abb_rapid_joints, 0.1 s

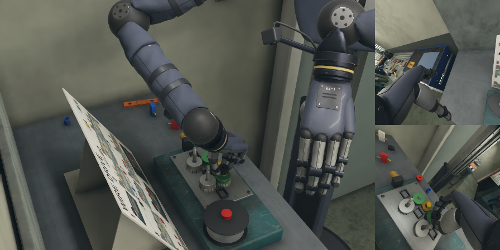R joints 37 59 -73 108 92 -81 -111, 280 -248 979, 0 0 -100, -89 46 0, 22, tips 14 28 124, 24 63 125, 6 66 125, -10 43 56, -22 42 51. L joints 94 7 -94 101 -124 89 -84, 502 -78 1239, 0 0 -100, -100 0 0, 96, tips 15 12 123, 21 -106 124, 4 -106 125, -13 -107 122, -28 -104 102. Torso joints 932. Camera 1074 -126 1739, -76 -20 -62, -26 97 0
T_ROB_R: MoveAbsJ [37.1,59.0,-73.4,108.3,91.5,-81.3,-110.6], vmax, fine, tool0;
T_ROB_R: g_MoveTo 21.8;
T_ROB_R: Set_thumb [13.9,27.7,124.1];
T_ROB_R: Set_index [24.1,63.4,125.1];
T_ROB_R: Set_middle [5.8,65.5,124.9];
T_ROB_R: Set_ring [-10.0,43.4,55.5];
T_ROB_R: Set_little [-22.0,42.1,50.6];
T_ROB_L: MoveAbsJ [94.1,7.3,-93.8,101.4,-123.6,89.1,-84.5], vmax, fine, tool0;
T_ROB_L: g_MoveTo 96.0;
T_ROB_L: Set_thumb [15.0,12.0,123.1];
T_ROB_L: Set_index [21.1,-105.6,124.2];
T_ROB_L: Set_middle [4.0,-106.2,125.3];
T_ROB_L: Set_ring [-12.6,-106.9,121.5];
T_ROB_L: Set_little [-28.2,-104.4,102.2];
Set_torso [931.8];

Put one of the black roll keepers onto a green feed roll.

T_ROB_R: MoveAbsJ [40.2,54.5,-76.6,108.0,87.1,-90.2,-119.8], vmax, fine, tool0;
T_ROB_R: g_MoveTo 26.3;
T_ROB_R: Set_thumb [13.9,24.7,124.1];
T_ROB_R: Set_index [24.1,66.4,125.1];
T_ROB_R: Set_middle [5.8,68.5,124.9];
T_ROB_R: Set_ring [-10.2,43.7,55.4];
T_ROB_R: Set_little [-21.7,42.1,50.5];
T_ROB_L: MoveAbsJ [94.1,7.4,-93.8,101.5,-123.6,89.1,-84.5], vmax, fine, tool0;
